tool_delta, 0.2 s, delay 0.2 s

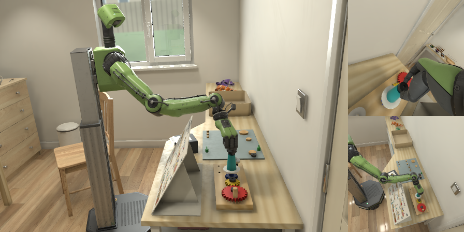R 209 567 1151, 3 100 -3, 26 -4 -97, 13, tips 12 27 125, 17 64 125, 6 45 69, -11 41 61. Base. Camera 737, -2 32 95, 100 6 0

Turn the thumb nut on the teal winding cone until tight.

R501499500500500500506t502495500i499505500m500500499r500500500 B500500500
